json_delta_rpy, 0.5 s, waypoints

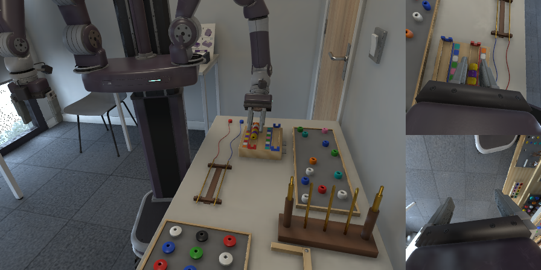R 315 -266 204, 0 0 -100, 0 100 0, 94. L 228 417 77, 65 -19 -74, -27 -96 1, 30. Base. Camera 1039 290 519, -87 -6 -49, -3 100 -8

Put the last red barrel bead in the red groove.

{"right": {"position": {"x": 0.9, "y": -0.3, "z": -0.4}, "rotation": {"roll": 0.1, "pitch": 0.0, "yaw": 0.0}}, "left": {"position": {"x": 97.3, "y": 45.7, "z": 37.0}, "rotation": {"roll": 7.9, "pitch": 25.5, "yaw": -19.2}}, "base": {"forward": 0.0, "left": -0.1, "turn_left": 0.0}}
